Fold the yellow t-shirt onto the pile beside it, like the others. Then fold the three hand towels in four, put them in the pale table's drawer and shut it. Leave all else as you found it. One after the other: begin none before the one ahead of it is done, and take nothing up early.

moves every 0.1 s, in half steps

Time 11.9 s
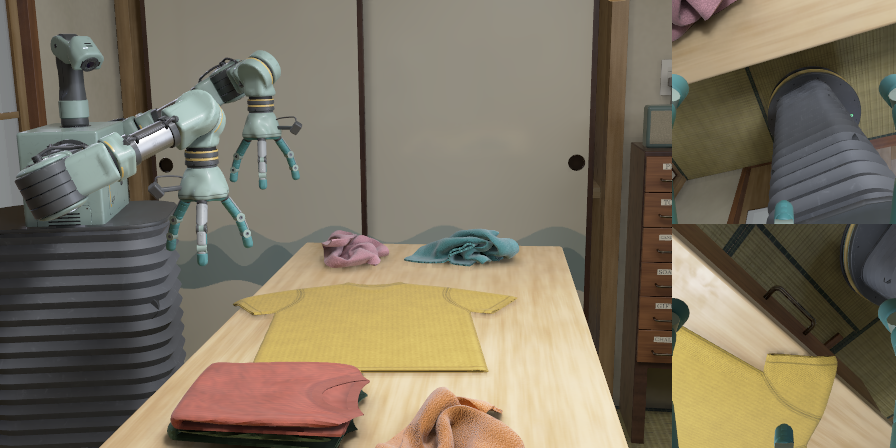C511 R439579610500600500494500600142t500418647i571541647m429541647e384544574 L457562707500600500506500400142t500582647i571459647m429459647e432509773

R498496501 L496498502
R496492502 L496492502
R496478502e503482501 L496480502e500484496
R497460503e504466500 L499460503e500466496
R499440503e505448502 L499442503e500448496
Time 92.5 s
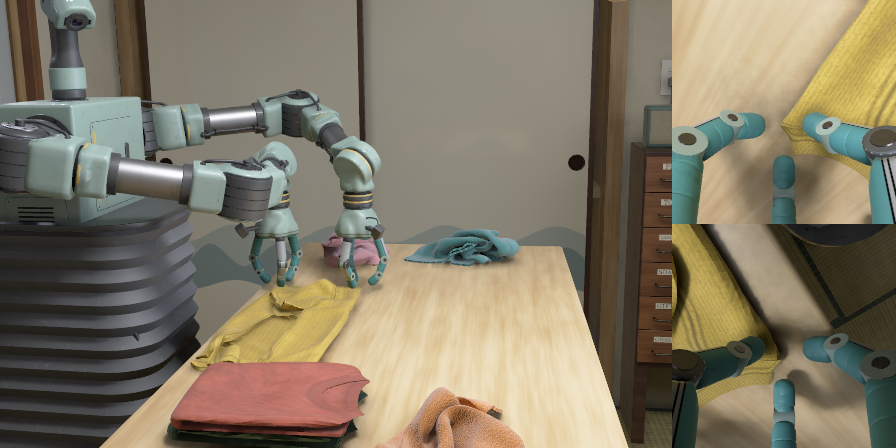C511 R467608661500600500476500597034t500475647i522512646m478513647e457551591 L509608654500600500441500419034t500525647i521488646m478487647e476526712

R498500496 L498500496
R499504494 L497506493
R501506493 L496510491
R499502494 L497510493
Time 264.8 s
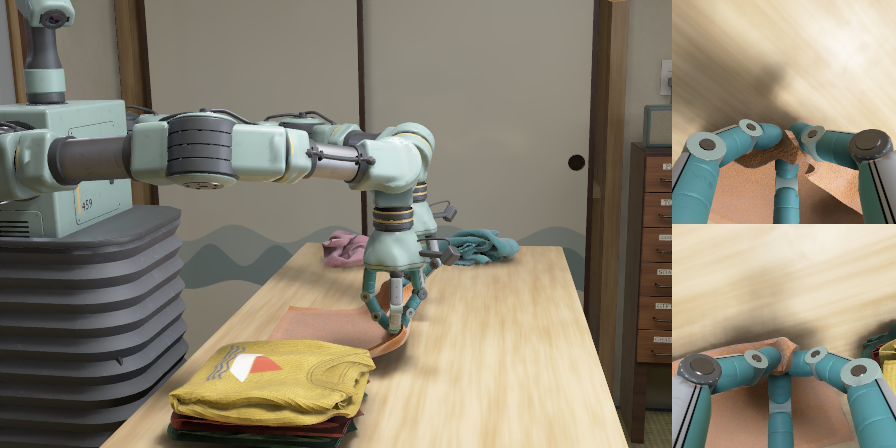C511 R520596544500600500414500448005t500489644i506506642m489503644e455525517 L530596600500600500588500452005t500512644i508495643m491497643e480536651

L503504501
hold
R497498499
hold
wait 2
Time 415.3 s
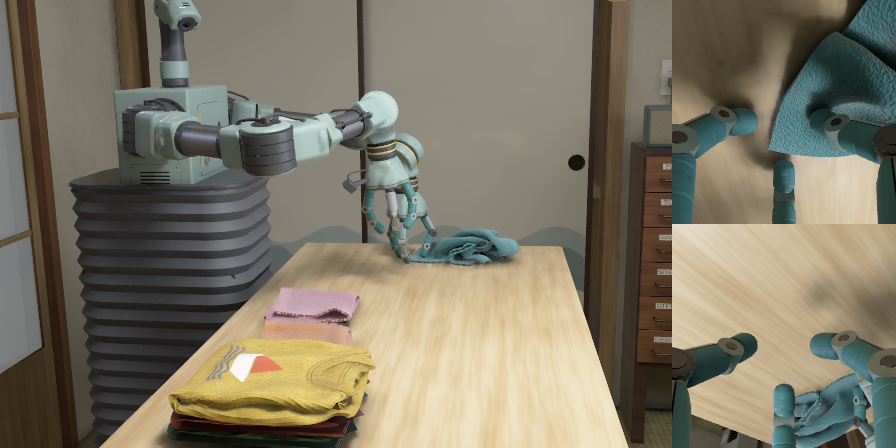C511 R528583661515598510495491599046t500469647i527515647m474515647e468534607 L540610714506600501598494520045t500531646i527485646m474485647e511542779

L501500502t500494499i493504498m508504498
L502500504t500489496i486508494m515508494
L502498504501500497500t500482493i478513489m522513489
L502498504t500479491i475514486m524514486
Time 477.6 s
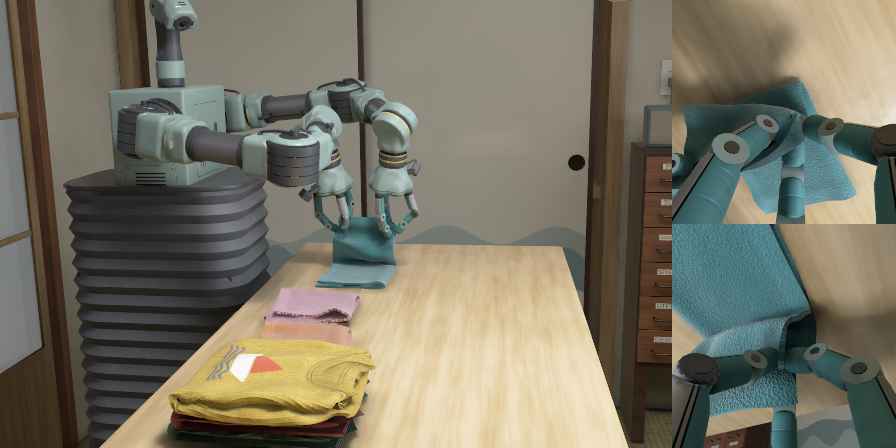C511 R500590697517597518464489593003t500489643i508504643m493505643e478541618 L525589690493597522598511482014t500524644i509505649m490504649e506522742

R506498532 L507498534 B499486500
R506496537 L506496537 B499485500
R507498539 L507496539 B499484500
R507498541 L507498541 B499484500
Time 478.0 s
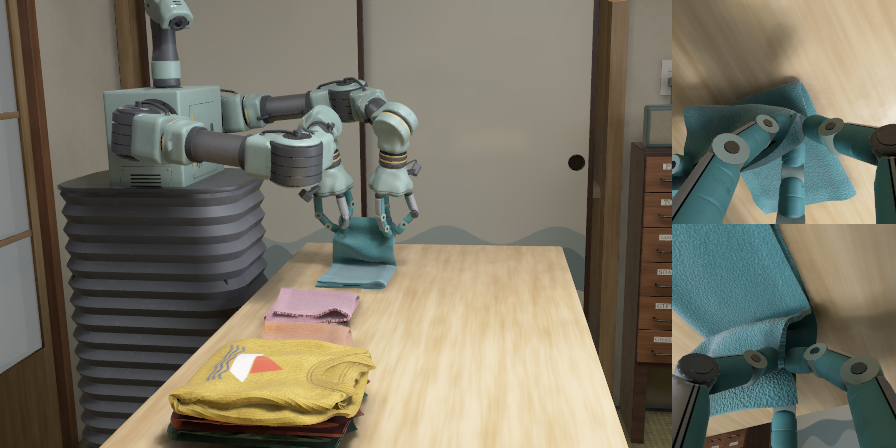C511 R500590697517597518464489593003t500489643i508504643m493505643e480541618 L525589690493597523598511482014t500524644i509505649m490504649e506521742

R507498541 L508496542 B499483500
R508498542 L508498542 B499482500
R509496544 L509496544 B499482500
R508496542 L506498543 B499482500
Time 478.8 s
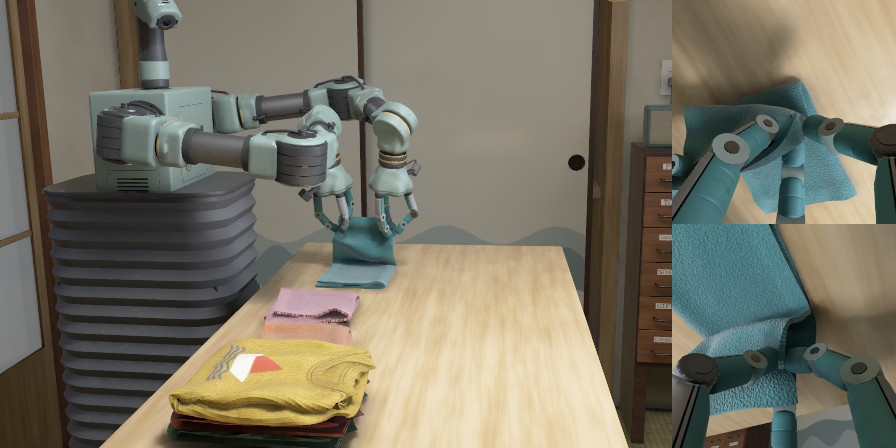C511 R500590697517597517464489593003t500489643i508504643m493505643e481541618 L525589690493597522598511482014t500524644i509505649m490503649e504520742

R509498540 L510498542 B499483500
R509498540 L508498542 B499483500
R507498539 L507496539 B499484500
R506498537 L506498537 B499484500
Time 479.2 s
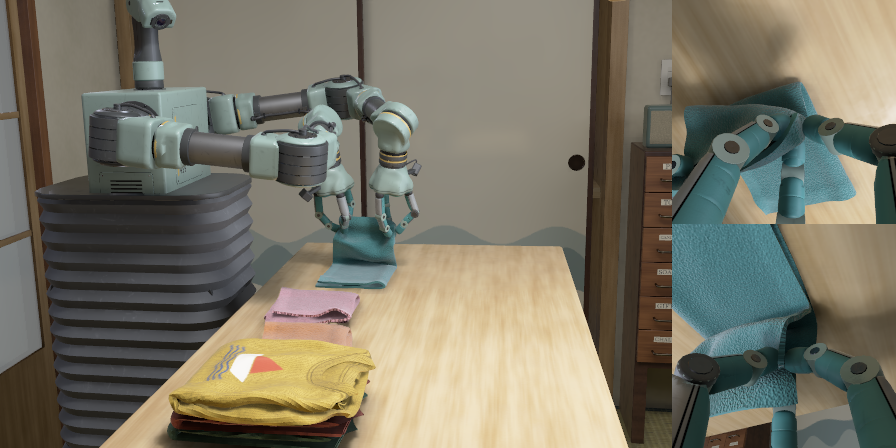C511 R500590697517597517465489593003t500489643i508504643m493505643e482541618 L526589690493597522598511482014t500524644i509505649m490504649e503520741

R505498535 L505498535 B499485500
R506496532 L504498533 B499487500
R505498531 L505498531 B499488500
R504498529 L504496529 B499489500
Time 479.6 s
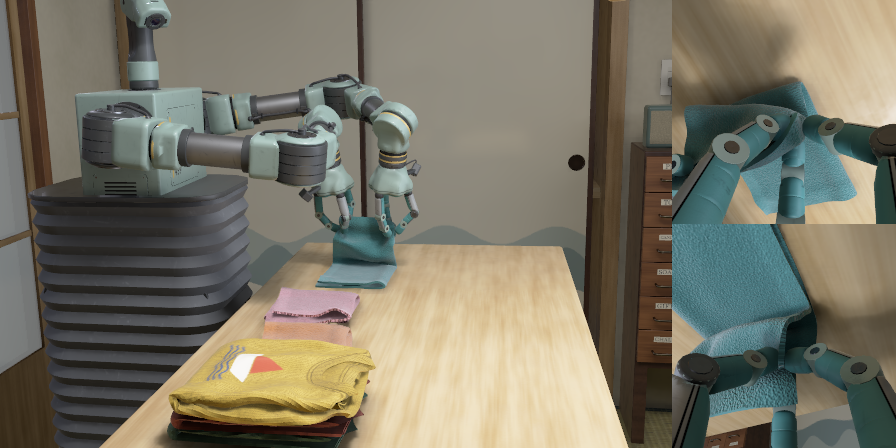C511 R500590697517597517465489593003t500489643i508504643m493505643e481540618 L525589690493597523598511482014t500524644i509505649m490504649e502519741

R503498525 L504496524 B499490500
R504496518 L503496521 B499491500
R501496517 L502498519 B500493500
R502496514 L502498514 B500494500
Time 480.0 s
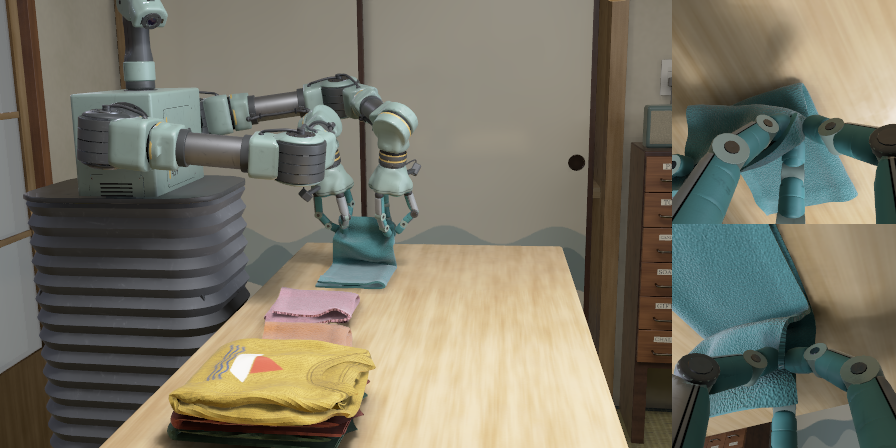C511 R500590697517597517464489593003t500489643i508504643m493505643e481540618 L525589691493597523598511482014t500524644i509505649m490504649e500519741

R500498511 L502498510 B500496500
R500498509 B500497500
L497496503
hold
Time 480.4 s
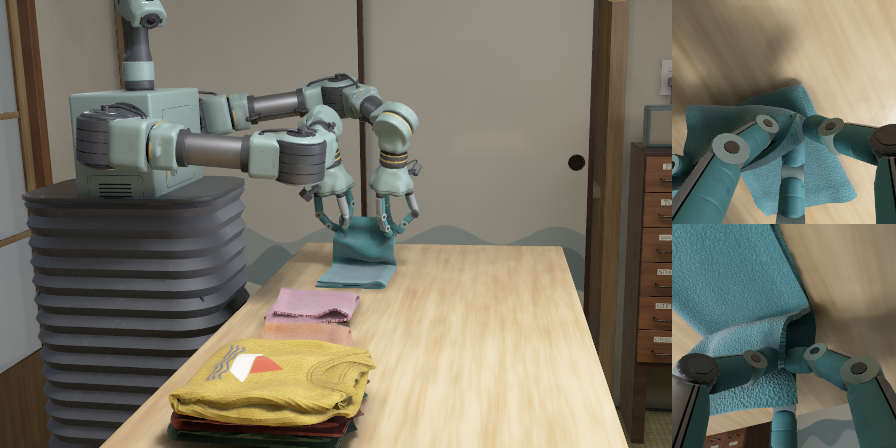C511 R500590698517597517464489593003t500489643i508504643m493505643e481540619 L526589691493597523598511482014t500524644i509505649m490503649e500519740

hold
hold
hold
R498498495502500499500 L496498495502500499500
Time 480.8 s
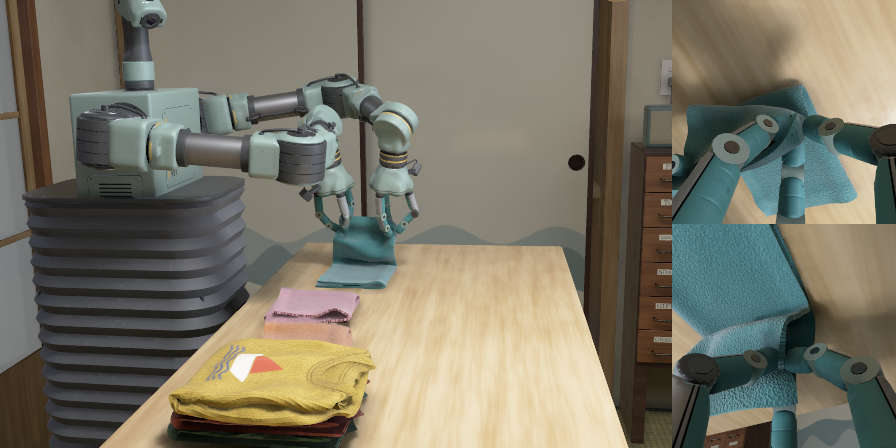C511 R500590698517597517465489593003t500489643i508504643m493505643e481540619 L526589691493597522598511482014t500524644i509505649m490504649e500519740

R495500489505500498500 L496500491506500499500
R494502483510500498500 L494502483510500498500
R491504475513500499500 L493502475512500497500
R492506468516500497500 L490504469514500498500
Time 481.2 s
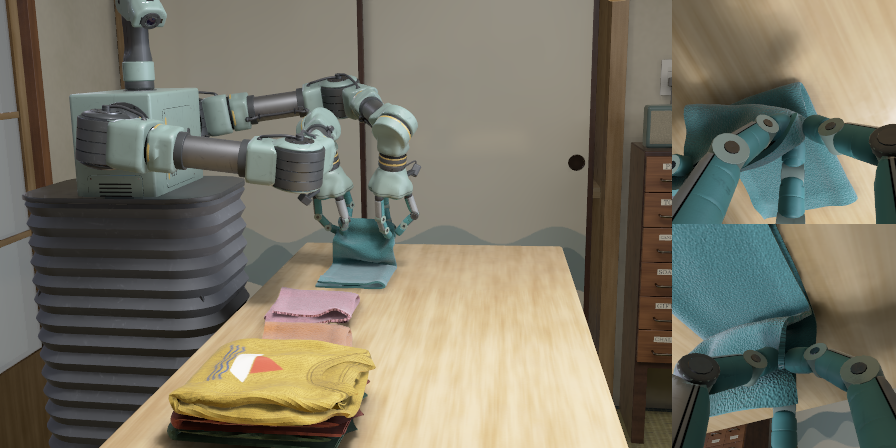C511 R500591695518596522464485592003t500489643i508504643m493505643e480543615 L525590689494596527598511483014t500524644i509505649m490503649e500518736

R491506465518500496500 L491504465518500496500
R492508462520500495500 L491506465519500498500
R490508463521500497500t500516491 L490506463521500497500
R490510463521500497500 L491508465521500497500
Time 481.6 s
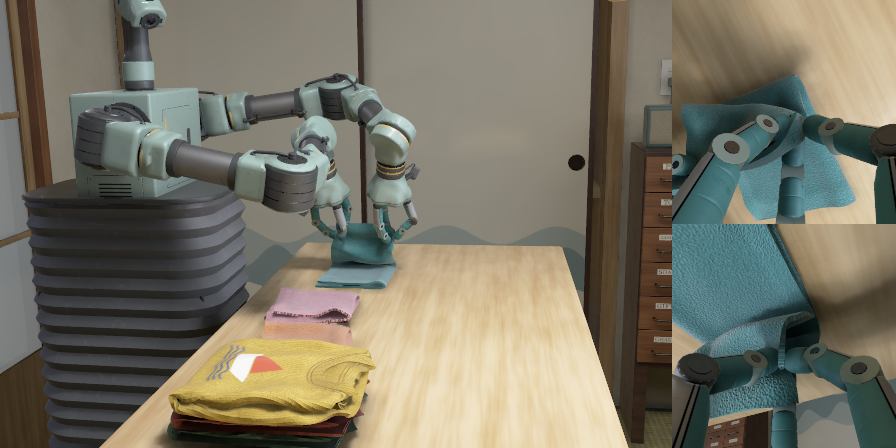C511 R499592690520592533464475590003t500489643i508504643m493505643e477549604 L524591683495593538598512484014t500524644i510505649m491503649e500518725

R491510465520500495500 L491508467520500495500
R491512467520500495500 L492510468518500496500
R490514469518500496500 L490510469518500496500
R491516471518500496500 L491514471518500496500
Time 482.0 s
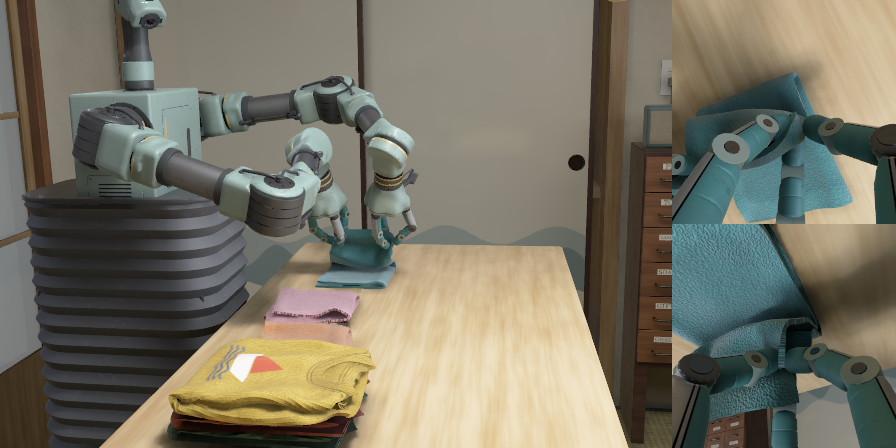C511 R497595684522588543463466587003t500489643i508504643m493505643e471557594 L523593678497588547598512485014t500524644i510505649m491504649e498519713

R491518471518500496500 L491514471518500496500
R491522471518500496500 L492518473518500496500
R489522472518500496500 L492518473518500496500
R490522474516500497500 L493516475517500494500
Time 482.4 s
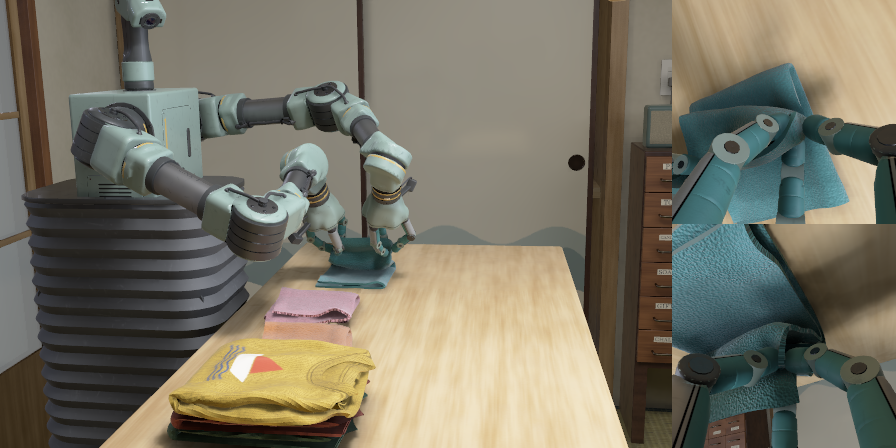C511 R496598680524582552463459583003t500489643i508504643m493505643e464565585 L522596673498583556598511486014t500524644i510505649m491503649e495522701

R492518477514500498500 L493514479515500495500
R493514484512500497500 L495510485512500497500
R495510489510500498500 L495506489508500499500
hold
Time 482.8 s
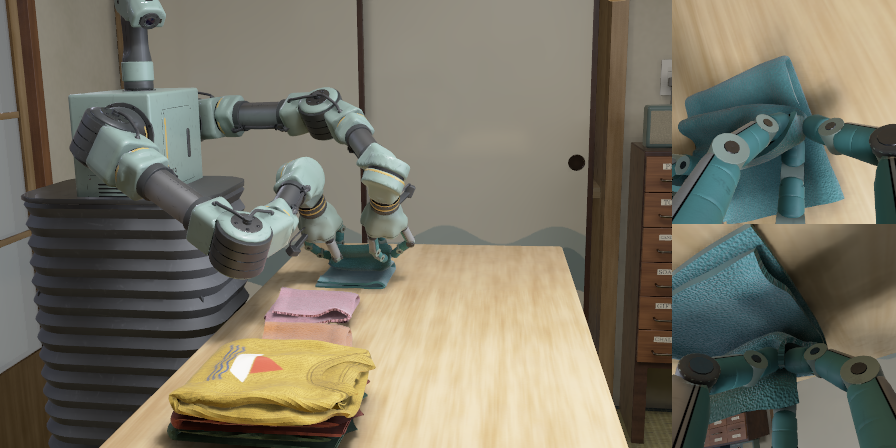C511 R496601677525578557462453580003t500489643i508504643m493505643e457571580 L522598670500578562599511487014t500524644i510505649m491503649e491525693

R497500499 L497500499
hold
hold
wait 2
R497500499 L498500501
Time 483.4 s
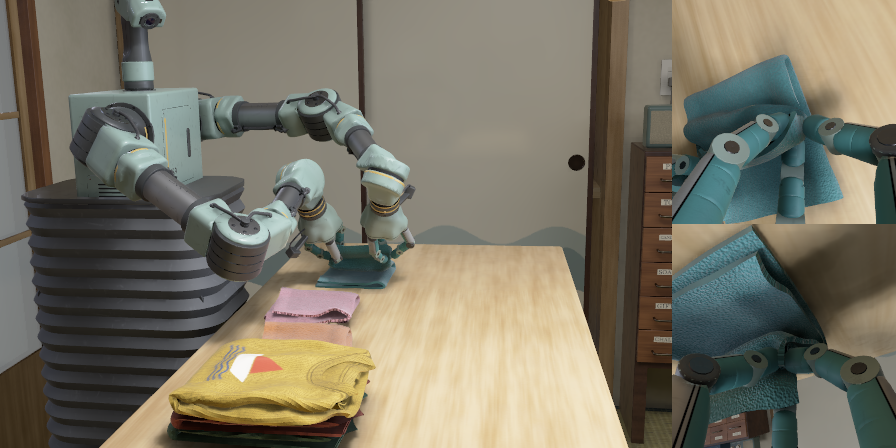C511 R495601676525578558462453580003t500489643i508504643m493505643e456572579 L522598670500578562599510487014t500524644i510505649m491503649e491526692

R496502495 L498502501502500499500
R495502489503498501500 L497504499
R493502485 L497504497504502498500
R493504484 L498504495
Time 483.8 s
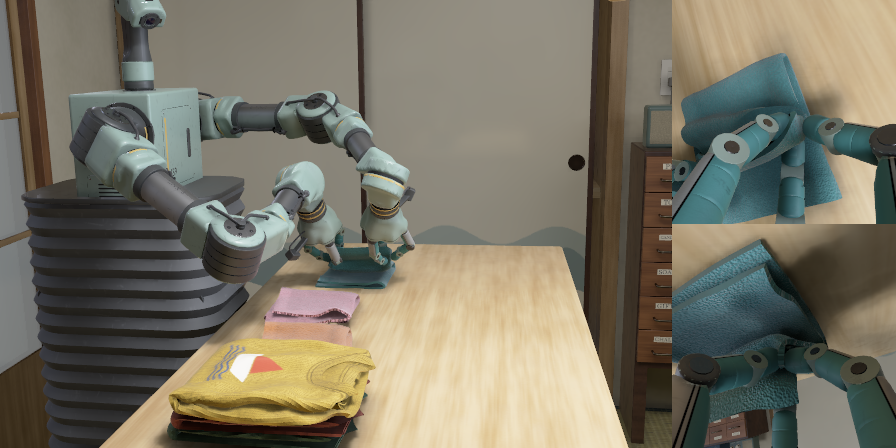C511 R495601674524577559462452579003t500489643i508504643m493505643e455572578 L522599669500577563599510487014t500524644i510504649m491503649e490527690

R493504484502500499500 L498504495504502498500
R492504486504500498500e487504491 L498504496e490526483
R495502489e486504489 L499504498t500496499i473506484m527507484e492528486
R495502494 L498502501502500499500t500493498i470507481m529508481
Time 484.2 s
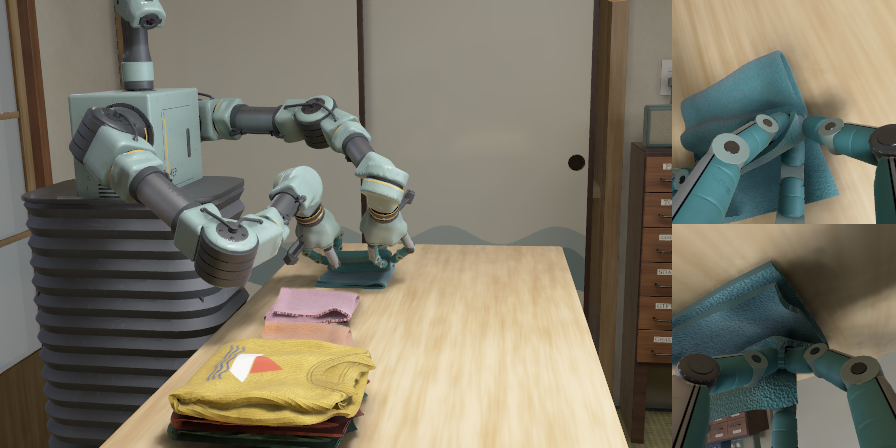C511 R494602672525576560461451578003t500489643i508504643m493505643e452573575 L521601668501576564599510487013t500524644i510504649m491503649e489529688

Lt500491497i467509478m532510478
Lt500490496i465510475m534511475
Lt500488494i463512471m536513471
Lt500487494i462512470m537513470
hold
R496496502t500513493i482490487m518489487 Lt500489495i466510474m533511474
R496496500498500501500t500503498i494497495m506496495 L500496500498500501500t500495499i483500488m516501488
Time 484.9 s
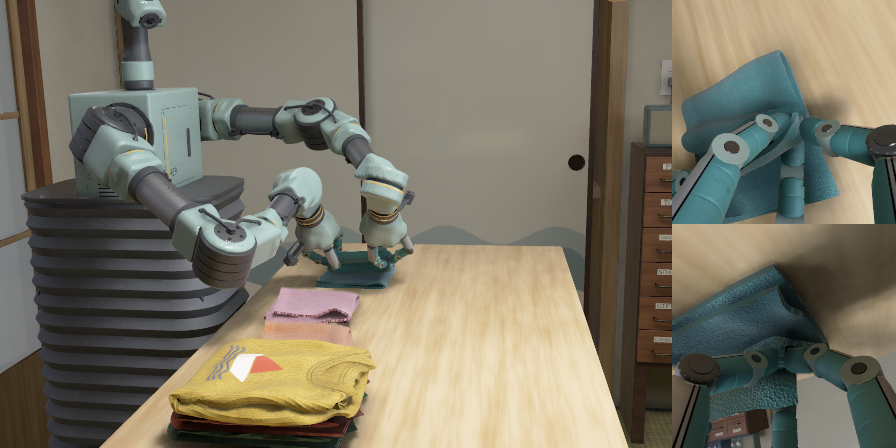C511 R494603672525576560461451578003t500489643i508504643m493505643e451573574 L521601668501576565599510487011t500522643i510504649m491503649e489530688

R495496498t500490502i508505502m491504502 L499496498t500501503i505487497m495489497
R494496496496500502500t500486503i514508503m486507503 L498496495496498500500t500504503i512484498m487485498
R495496494496500502500t500486503i515509504m485508504 L497498493496498500500t500505503i513485499m486486499
R496494491495500502500t500493502i509505503m491505503 L497498493494500501500m488490500
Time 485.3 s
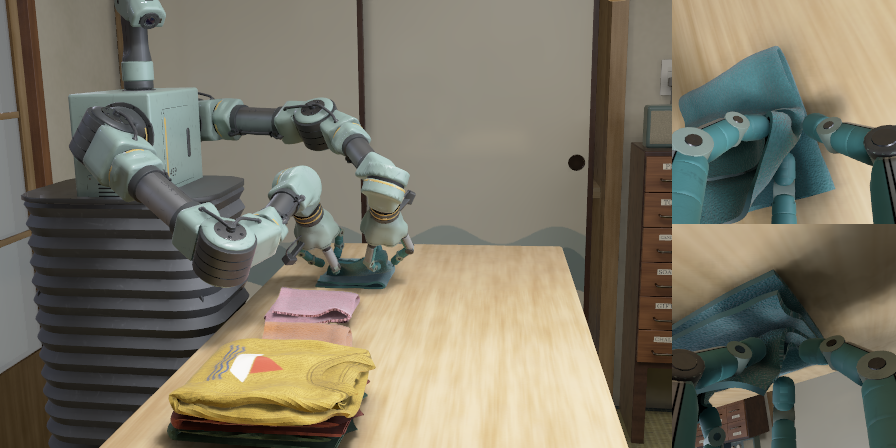C511 R494602670524577559462452579033t500475646i521512646m480512646e451572574 L522601667500577563599510488032t500525646i520488646m480488646e489530687

R496494491t500499501i503502501m497502501 L497498493494500501500t500501500i504497500m496497500
R496494491494500501500t500501500 L497498493m500501500
R495496494 L497496493496500500500i499501500
R495496494494500501500 L495498494496500502500
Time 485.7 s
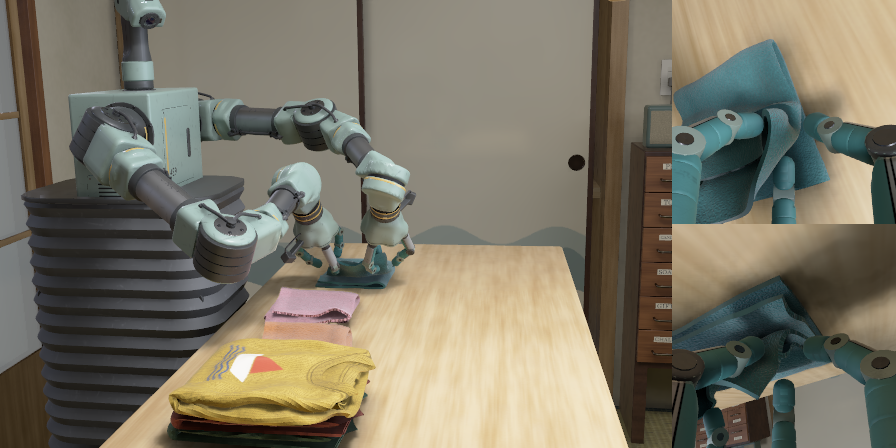C511 R493602669524579557462454580034t500475647i522513647m478513647e452571573 L521601665500579561599510487035t500525646i522487646m478487646e488531687

R495496494 L496498495495500502500
R496496495 L496498495
R497498497498500501500
hold
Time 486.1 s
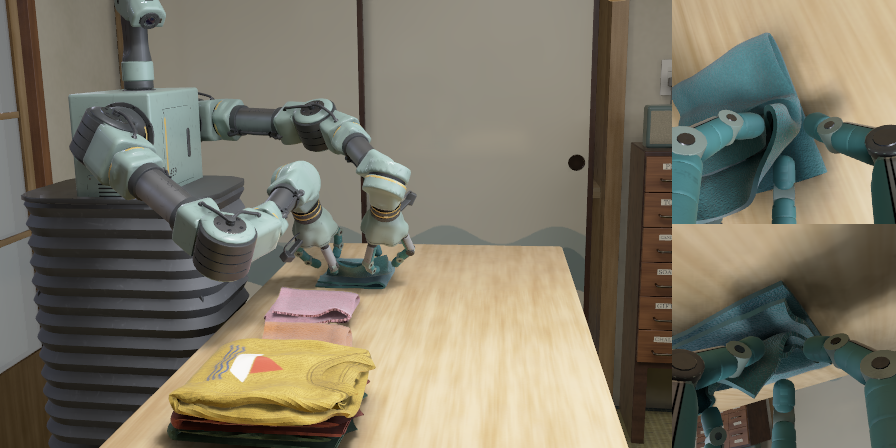C511 R493602667523580556462455581034t500475647i522513647m478513647e452570572 L521601663499580560599511487034t500525646i522487646m478487646e488531687

hold
hold
hold
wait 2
R497494497496500500500 L497494497496500500500
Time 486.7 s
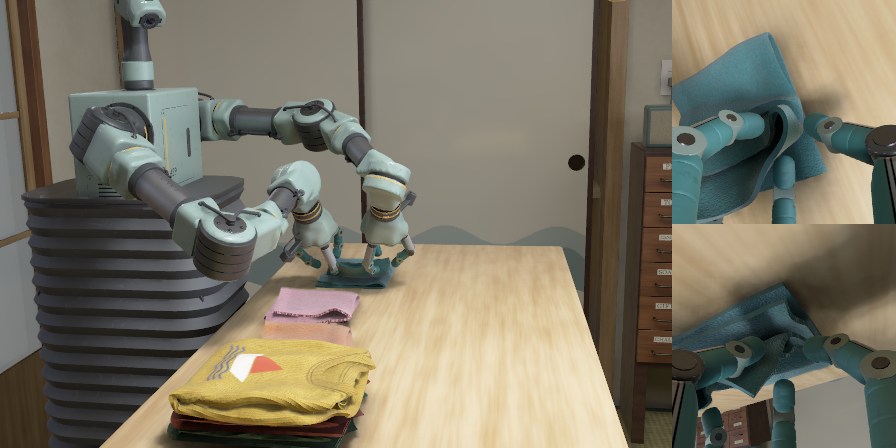C511 R493602667523580556462455581034t500475647i522513647m478513647e452570572 L521601663499580560599511487034t500525646i522487646m478487646e488531687

R494490492494500501500 L494490492491500500500
R492484482489502500500 L494486481486500502500
R489482476487502501500 L490484474481500502500
R486478469484500503500 L491482467476500504500
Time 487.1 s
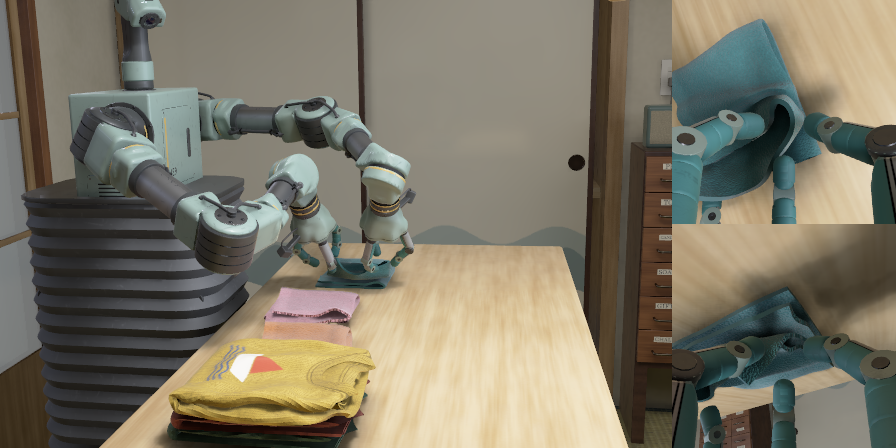C511 R492600664523583551463459584034t500475647i522513647m478513647e453567571 L520599660498585553598511486034t500525646i522487646m478487646e489529688

R484474464481500502500 L489476466471500504500
R480466461479500503500 L492470477465500505500
R473458460476500504500 L494460492461500507500
R467448460474500505500 L497450508458498508500
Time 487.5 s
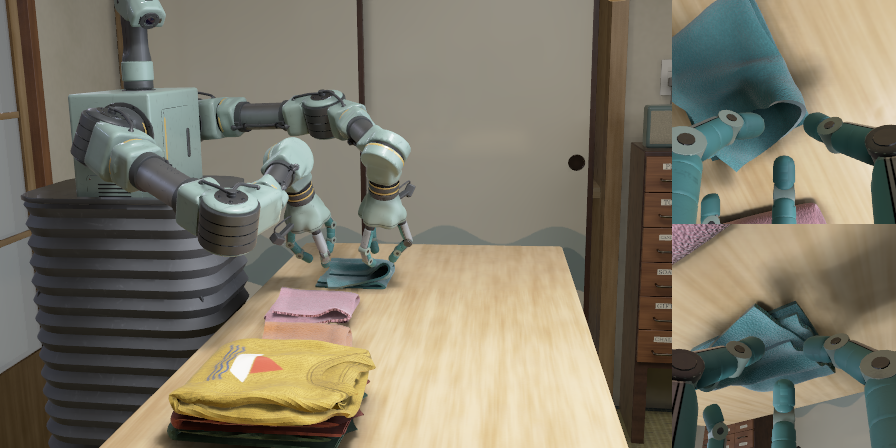C511 R489596658522588542464467587034t500475647i522513647m478513647e454559569 L519596655496592539598511484034t500525646i522487646m478487646e493526695

R461444463474500505500 L497442517456500509500
R458446466474500505500 L496444521455500507500
R460452470476500504500 L496452526457500506500e527506613
R467460475479500503500 L496466530463498506500e520520603
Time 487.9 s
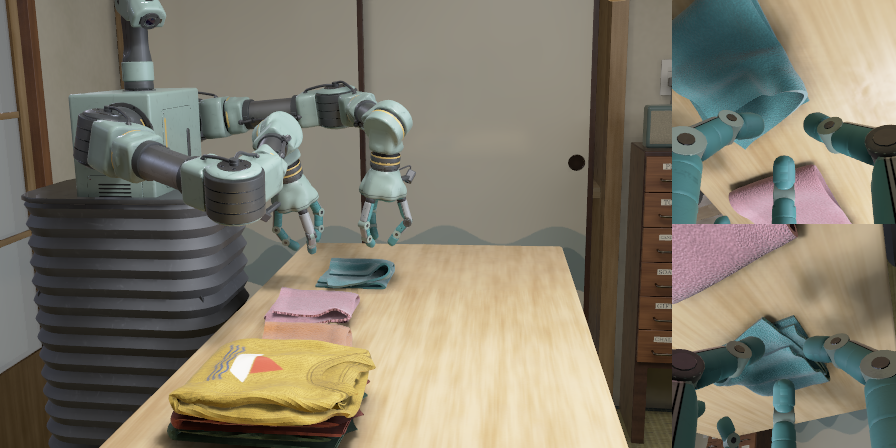C511 R482587651519594527464481591034t500475647i522513647m478513647e458547568 L519587657491599512598511481034t500525646i522487646m478487646e499523714

R474470481486500502500 L497478537471496504500
R480474485490500502500 L496484546477494502500
R481480487 L495488557480492500500
R481482487495500502500 L494492569482492499500
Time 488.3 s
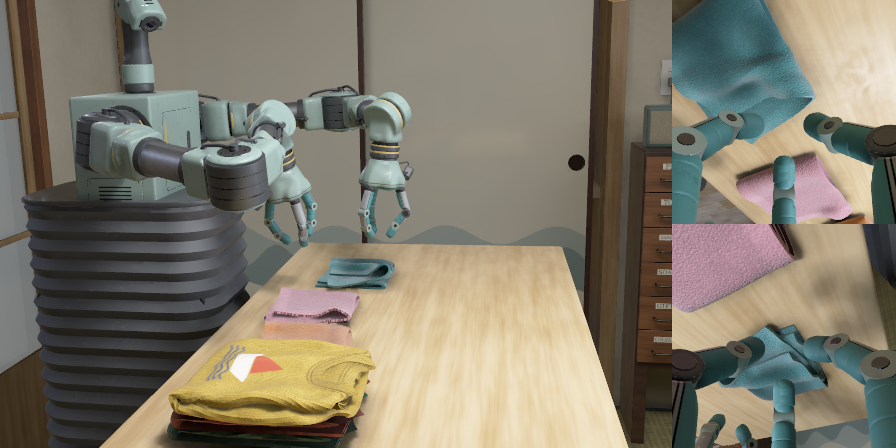C511 R479583648518596522465485592034t500475647i522513647m478513647e459541567 L519585663490599499598510482034t500525646i522487646m478487646e501526730

R484484490494500501500 L493492578482492499500
R487484491492500501500 L494492584482494499500
R487486491 L495494590483494501500
R488488492494500501500 L493494591483494501500
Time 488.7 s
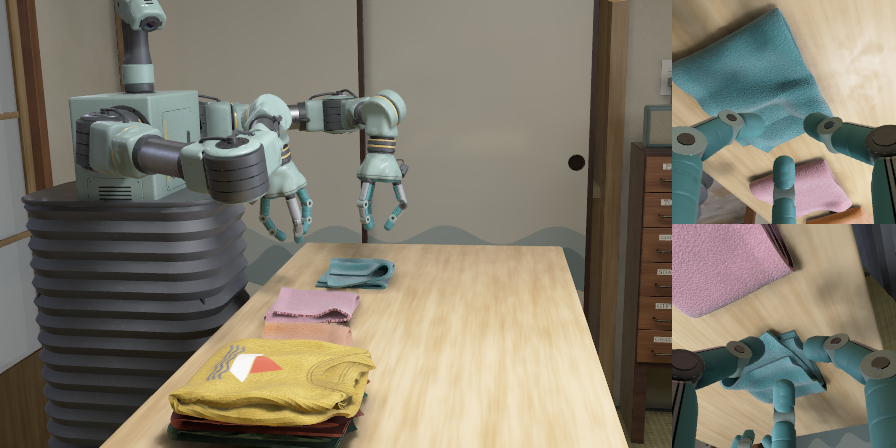C511 R476581645517597518465489593034t500475647i522513647m478513647e459538567 L519584678490599487599508486034t500525646i522487646m478487646e500530749

R488488492494500501500 L491496592483494501500
R490488492494500501500 L489496586482494499500
R490490492494500501500 L488498585484492498500
R490490492495500502500 L486500576486486502500
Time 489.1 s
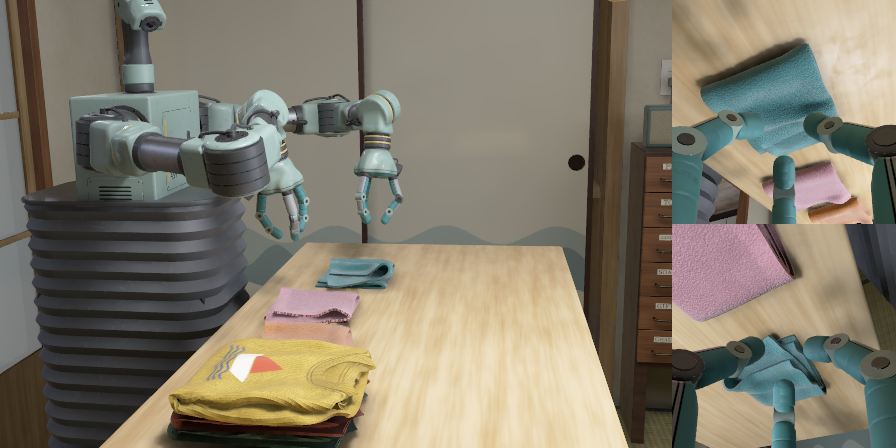C511 R475579644517597515465492593034t500475647i522513647m478513647e459536567 L517583692491597477599506489034t500525646i522487646m478487646e495533768

R490492492 L485504573486482504500
R492492493496500502500 L482510567487478506500
R492494493496500500500 L479518566489476505500
R492494493 L479520560490476507500
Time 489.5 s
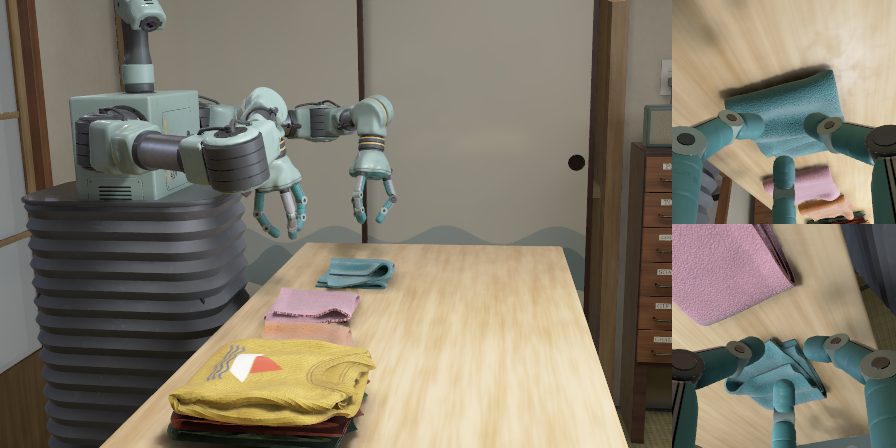C511 R474579643516598513465493593034t500475647i522513647m478513647e459534567 L515585702492595470600508499034t500525646i522487646m478487646e488538782

R493494494 L481520555492478506500
R493494494498500501500 L483518545494482505500
R496496495498500501500 L484514538495486502500
R496496495 L487510530495488502500
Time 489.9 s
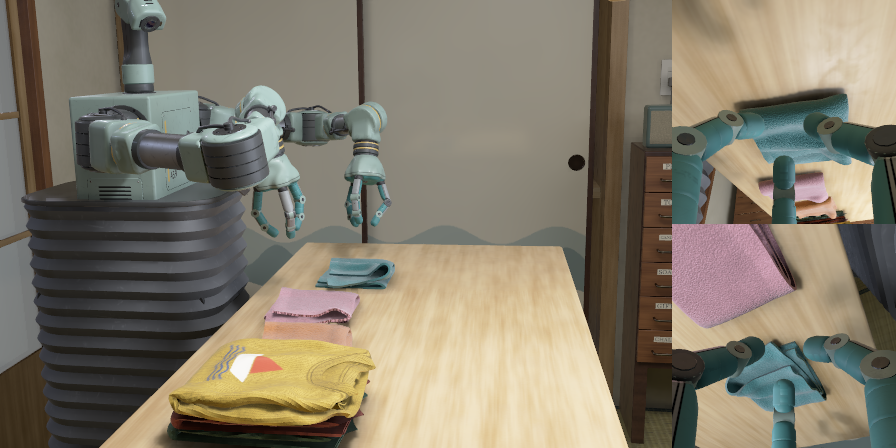C511 R473578642516598512465495593034t500475647i522513647m478513647e459533567 L512589711493593464599512511034t500525646i522487646m478487646e481541791

L490506522496492502500
L492502512496494502500
L496500506
hold
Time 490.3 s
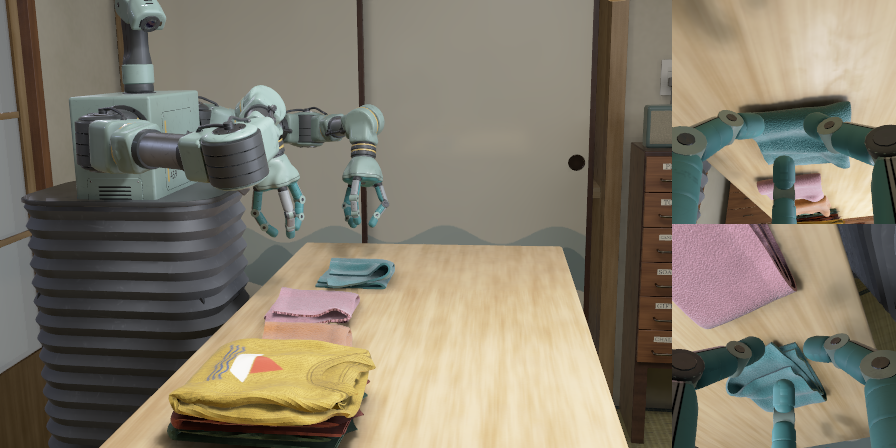C511 R473578642516598511465495593034t500475647i522513647m478513647e459533566 L511590713493592462598513514034t500525646i522487646m478487646e478542794

R497498499
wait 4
R497498497 L498496496
L498496495
hold
hold
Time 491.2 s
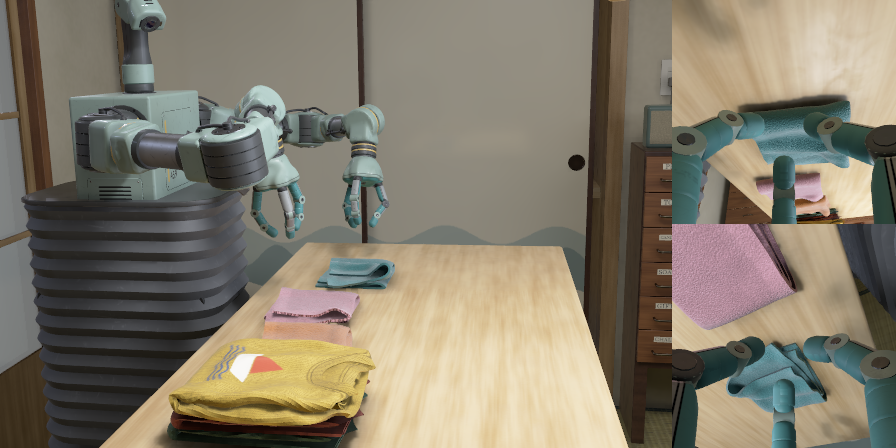C511 R473578641516598511465495594034t500475647i522513647m478513647e458533566 L512590713493592462598513514034t500525646i522487646m478487646e478542794

hold
hold
L498500495502500499500t500509500i508496500m492495500
R497498499 L495500489504502498500t500514500i512494500m488493500
L493502479508502499500
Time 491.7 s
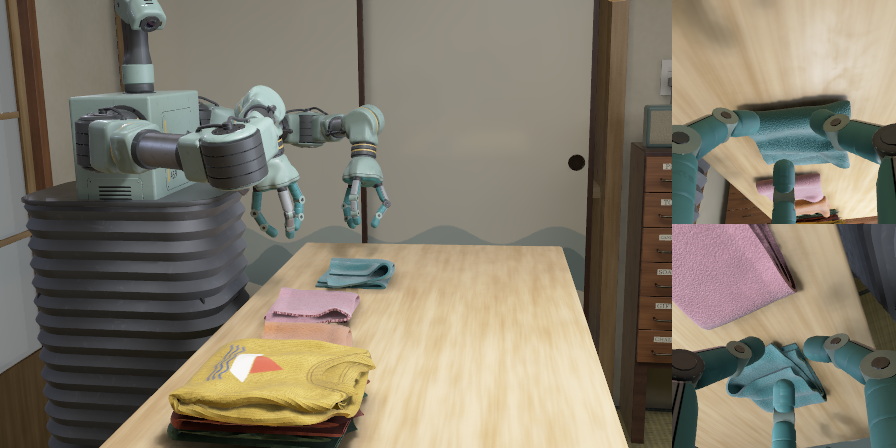C511 R473578641516598511465495593034t500475647i522513647m478513647e458533566 L512590712494593463598512514048t500533646i527484646m472484646e478542793

L492504473510502498500
L488506464513502499500
L487508457513504499500
L486508454514504498500
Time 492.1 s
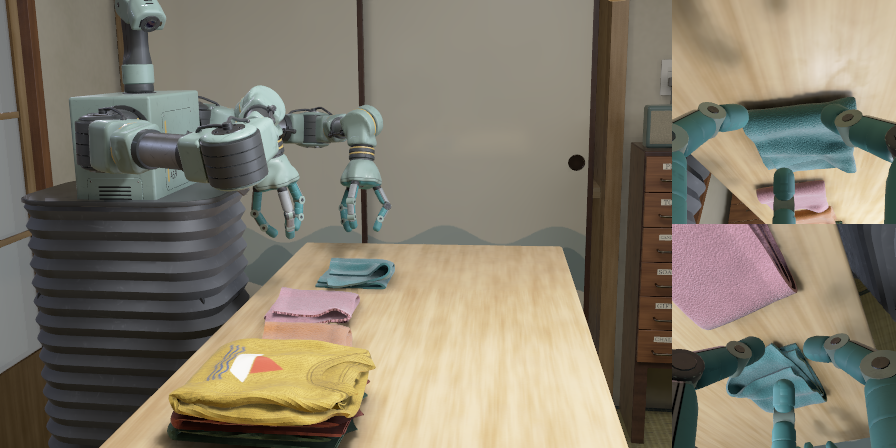C511 R473578641516598511465495593034t500475647i522513647m478513647e458533566 L510591708494595468598511513061t500539646i533481646m466481646e483542788

L487508451514504498500
L485508452516504497500
L485508452514504498500
L486510454514504498500
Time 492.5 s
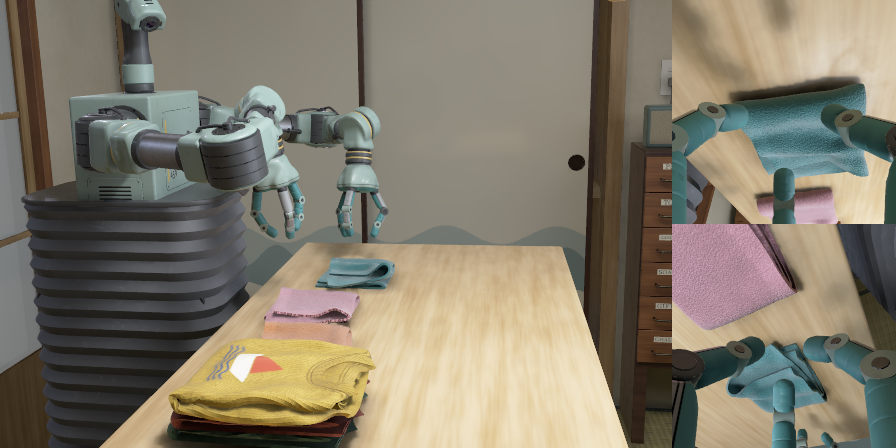C511 R473578641516598511465495594034t500475647i522513647m478513647e458533566 L508593700494597476599509512062t500539646i533481646m466481646e489541779

L487510456514504498500
L487512457516504497500
L488514459515504495500
L488516464515504495500
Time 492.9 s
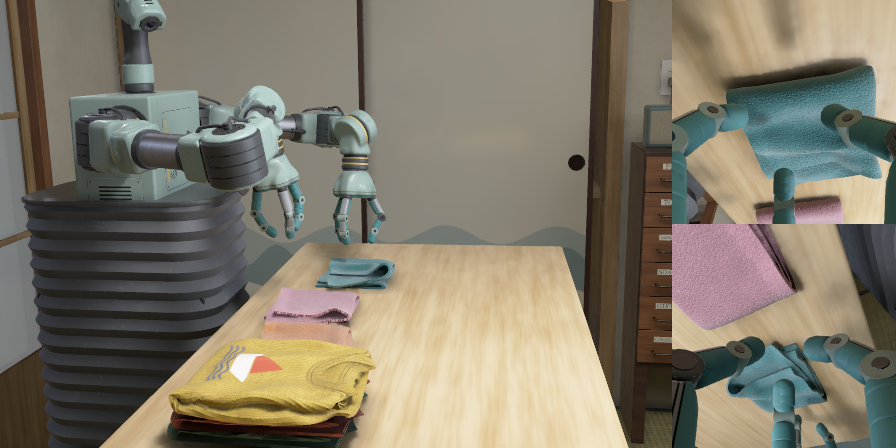C511 R473578641516598511465495593034t500475647i522513647m478513647e458533566 L506595692496599486599506510062t500539646i533481646m466481646e494540769

L488520468514504496500
L489526472514504496500
L490530474514502496500
L492532477513502494500
